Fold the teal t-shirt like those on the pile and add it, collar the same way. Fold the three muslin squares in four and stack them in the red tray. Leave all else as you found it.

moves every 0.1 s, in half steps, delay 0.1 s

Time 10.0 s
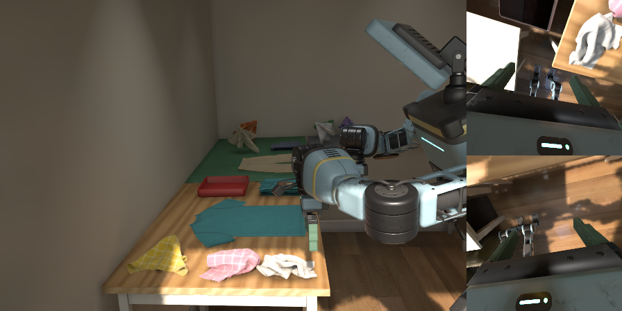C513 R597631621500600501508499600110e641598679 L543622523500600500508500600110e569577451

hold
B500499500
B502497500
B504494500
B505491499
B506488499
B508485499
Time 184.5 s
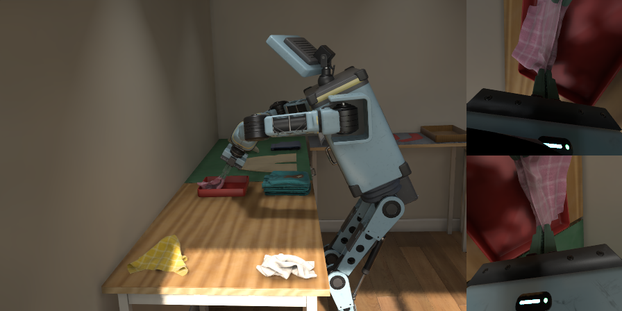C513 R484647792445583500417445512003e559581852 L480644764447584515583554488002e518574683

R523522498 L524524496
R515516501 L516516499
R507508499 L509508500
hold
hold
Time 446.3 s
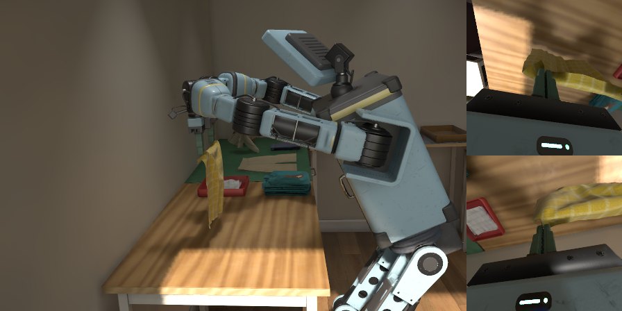C513 R474585678499600499488499401002e539541719 L467584629501600500512500599002e509545567

hold
R491508500 L490510502
R481520502 L481520502
R477534502 L477532502
R478540500 L479540503
R488542501 L492544503
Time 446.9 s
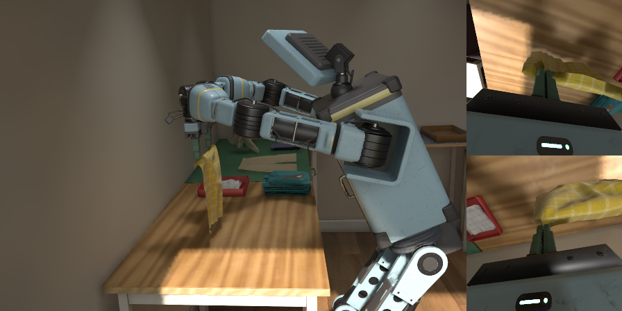C513 R470592678499600499488499401002e537544717 L463590630501600500512500599002e509549570

R503542499 L504544500
R516540499e507508514 L517538497
R523534498 L526534497
R533526496 L533526496
R539524497 L540524495e490506464
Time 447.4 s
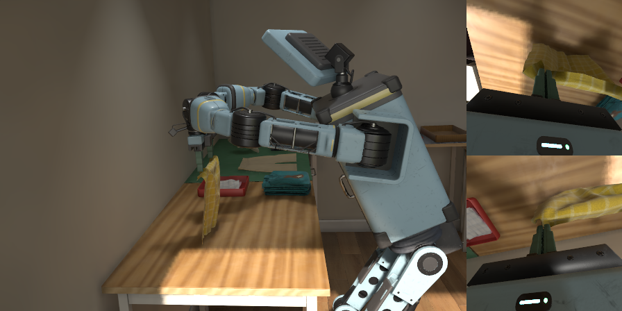C513 R474601678499600499488499401002e539548721 L467600629501600500512500599002e506554563

R542522496 L543520494e493502463
R543526494 L543522494e494504471
R542530496 L542528496
R542536496 L542536496
R540538495 L542540496
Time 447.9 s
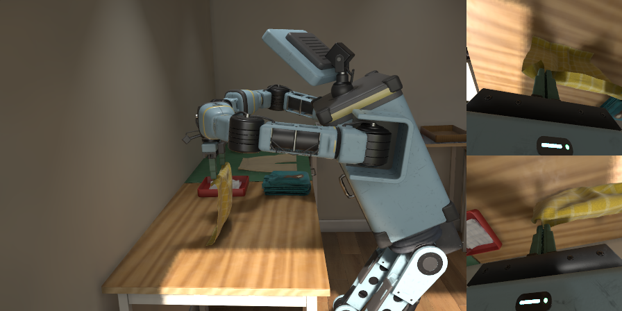C513 R486609676499600499488499401002e544550728 L479608628501600500512500599002e505557555

R540538495 L540538495
R540540495 L542536496
R540540495 L542538496
R540538495 L541538497
R542540496 L542538496
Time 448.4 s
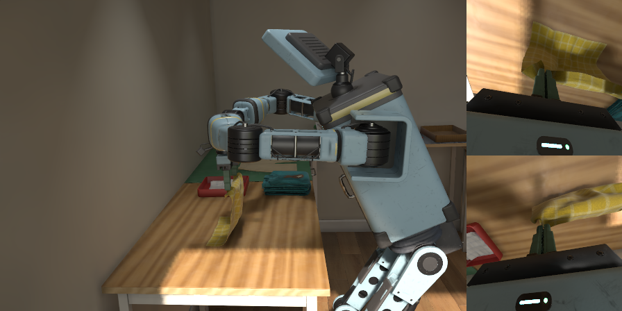C513 R497620675499600499488499401002e548555733 L490618627501600500512500599002e504562550

R540540495e512510512 L541538493e499512488
R537538496 L540538495
R535536497 L537536498
R530536497 L532536498
R526532497 L526530497
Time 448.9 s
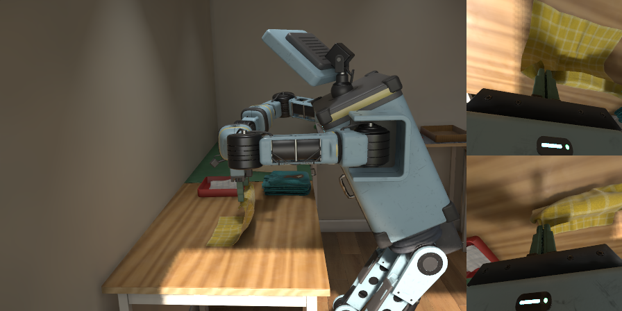C513 R507630673499600499488499401002e551559736 L501628625501600500512500599002e503567548

R520528496 L521526497
R514520498 L514520498
R509514500 L507514499
L503506499
hold
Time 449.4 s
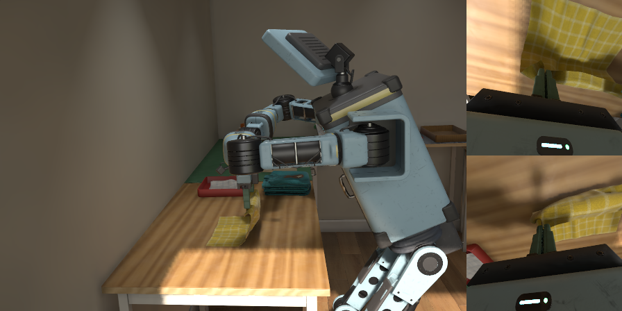C513 R510635673499600499488499401002e552561737 L504633625501600500512500599002e504569547

hold
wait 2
R488502501 L490502502
R476504504 L477504502
R463508504 L463508504
R454512504e479500483 L455514505
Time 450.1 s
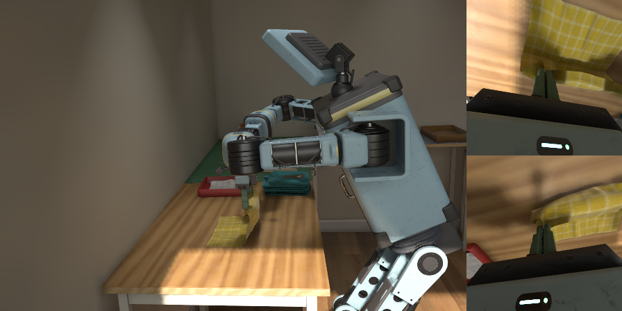C513 R507636673499600499488499401002e550562735 L501634625501600500512500599002e504570548

R450518507e476502480 L453520506
R450522507 L451524505
R453528506 L451528505
R453532506 L454534504e502514519
R455534505 L457536506e503514521
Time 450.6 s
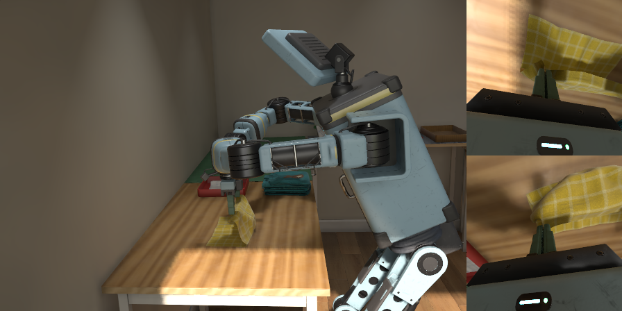C513 R494642675499600499488499401002e544565730 L488640627502600500512500599002e504574552

R460536505 L460536505
R463538507 L463538504
R466538506 L467538504
R470534503 L472536502
R477532502 L477534502
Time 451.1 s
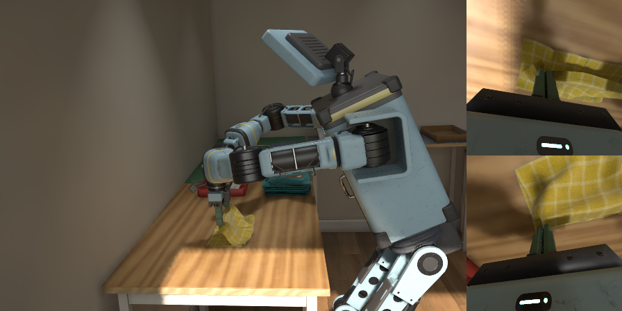C513 R483652677499600499488499401002e539571724 L477650628501600500512500599002e506580558

R481528502 L481530502
R486524502 L488524503
R491516500 L491516500
R496512500 L496512500
hold
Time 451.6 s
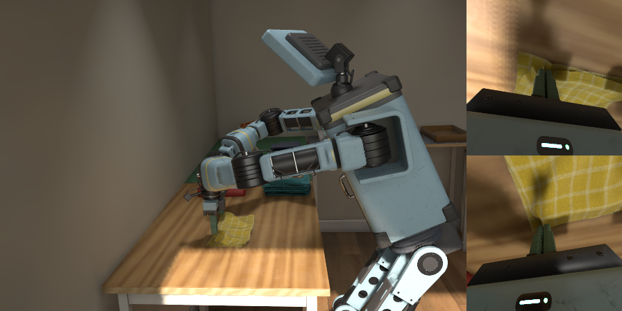C513 R479658677499600499488499401002e537574721 L473657629501600500512500599002e507584561

hold
hold
R500504500 L500504500
R502510501503500499500 L498510499
R501516503505500498500e494498490 L500516500
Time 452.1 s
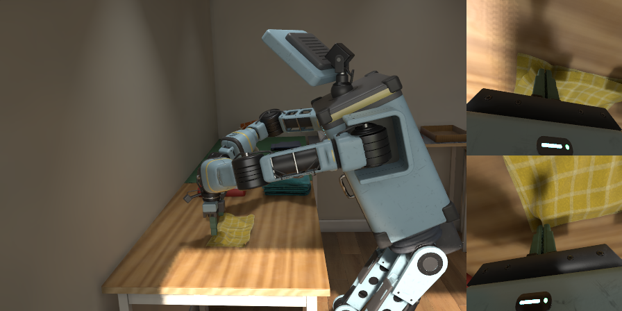C513 R479660677499600499488499401002e537575721 L473658629501600500512500599002e507585562

R501516503506500501500 L500516500
R501514503 L500516500
R504514502 L500514500
R501508503 L500508500
R500504500 L500504500
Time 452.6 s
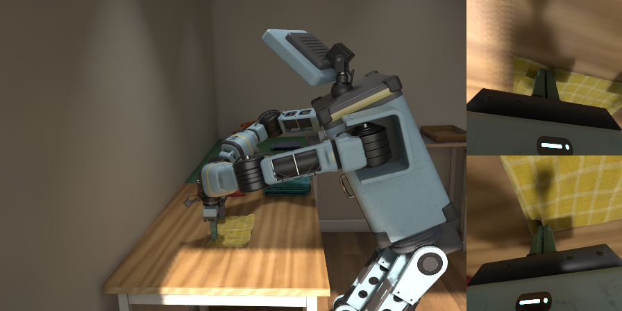C513 R480663678499600502488502401002e536576720 L473662629501600500512500599002e508587563

hold
R500502500
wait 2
R500500500 L500498500
R502496501 L500494500
R503492499 L500492500
R504492500 L503492499
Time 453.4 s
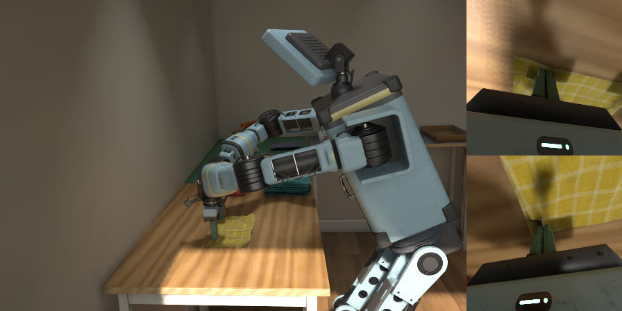C513 R480663678499600502488502401002e536575720 L473661629501600500512500599002e508586562

R507496499 L507496499
R509500500 L507500499
R504506500 L504506500
R500508500 L502510501
R498508499501500498500 L499508502
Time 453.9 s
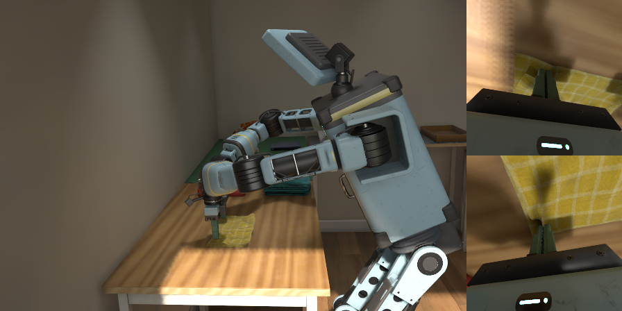C513 R481663678499600502488502401002e536575721 L475661628501600500512500599002e508587562

R500506500 L497506501
R500504500
hold
hold
R501504503500500500510 L499502497500500500510
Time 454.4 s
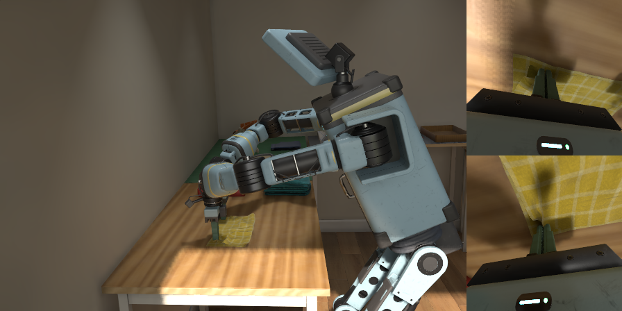C513 R481664678500600503488502401002e536576720 L474662629501600500512500599002e508587562

R500504504500500500508 L498502495500500500508e497494496
R499504506 L496502494
R499504506500502500505 L497502492500500500504
R498504508 L497502492
R498504508500500500504 L497502492500500500507
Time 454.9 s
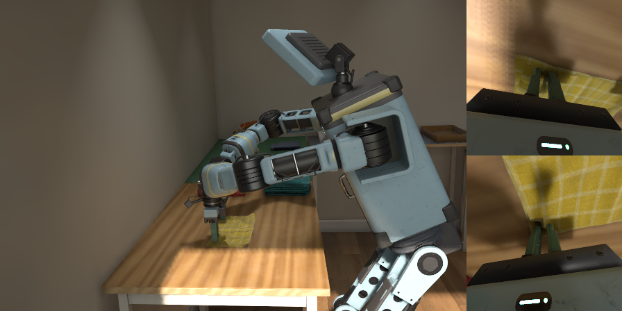C513 R481664679500600502488502401015e537576721 L474662627501600500513499599016e507586561

R499504506 L497502492
R497504505500500500503 L496502489498500499507
L496502489
R498502504 L495502491
R498500504 L497498496
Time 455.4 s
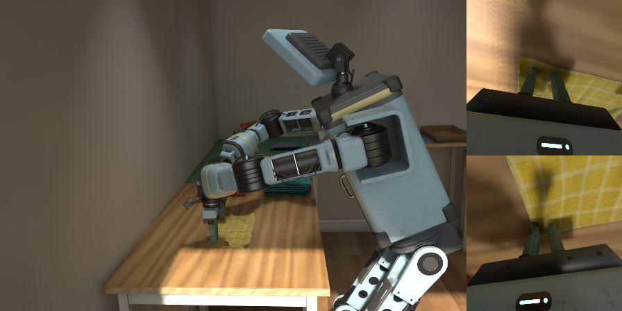C513 R481664680500600502488502401020e537576721 L473662625501600500513500599030e507586559

R498494504500500500503 L498494499500500500503
R500484500 L500484500
R501476498 L502474501
R499470497 L503470504
R497468496500500500503 L502470505
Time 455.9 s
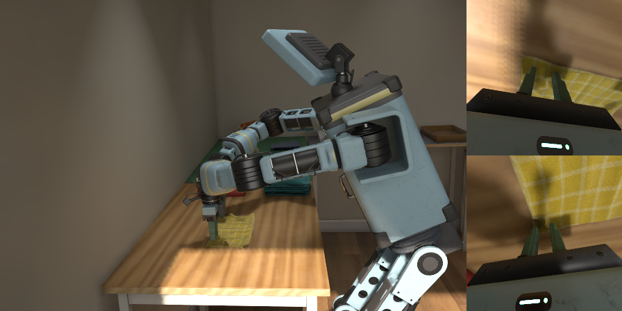C513 R481659680500600502488502401023e537574722 L473657625501600500513500599033e506583558

R497472496 L500474504
R499482497e498484499 L501480503
R499490497
hold
R500502500
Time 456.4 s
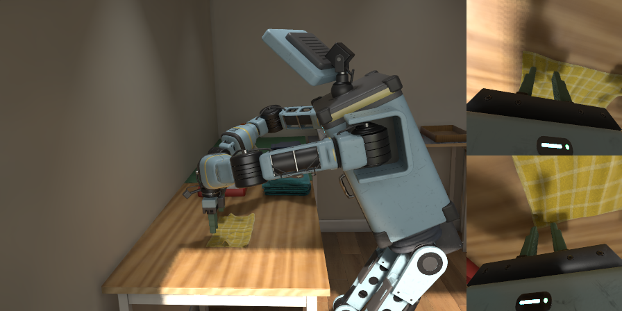C513 R480654679499600502488502401026e537571722 L473653626501600500513500599033e506581557

hold
L502498501500500500503
R499498497 L520496501
R497494492500500500505 L539494501e495490482
R495492482 L559492506e494488480
R492492474 L573492510e496490485
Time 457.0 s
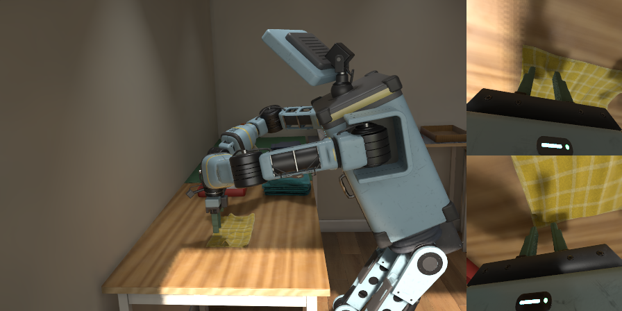C513 R479654678500600502488502401031e536571721 L479652626501600500513500599036e505580555

R490494469500500500503 L570492516
R489494462500500500505 L560494522500500500503
R492502452501500498500 L555502533
R489504439500500496503 L548504543500500500500
R490510424498500495500 L543506554501500503500
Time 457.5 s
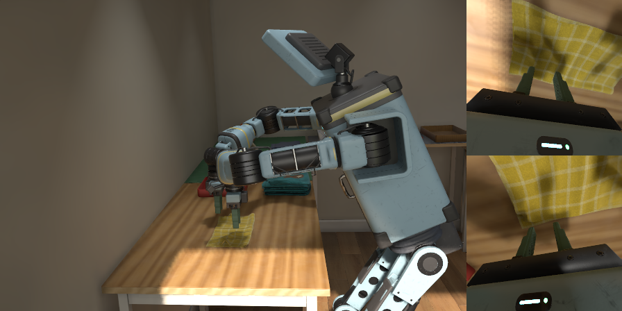C513 R477653667500600502488502401039e530572713 L496651632501600500513500599039e506580558

R489514417498500495503e466510433 L540510561501500503503
R490516429500500496500 L531514555
R492516447500500496500 L520514541499500502500e513504542
R496516471 L509516522
R498516490 L503516508
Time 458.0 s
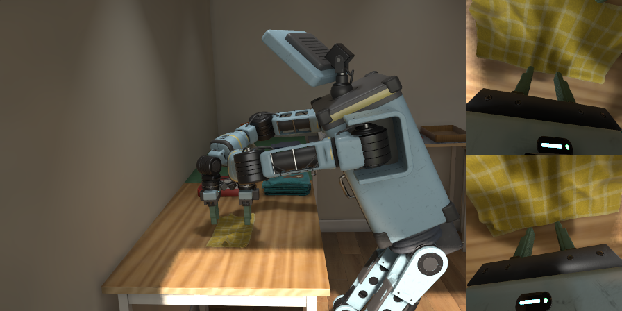C513 R474657649505600502488502401042e524575698 L505654645499600500513500599042e509582570

R500514500 L500516500
R500508500 L500510500
R500504500 L500506500
hold
hold
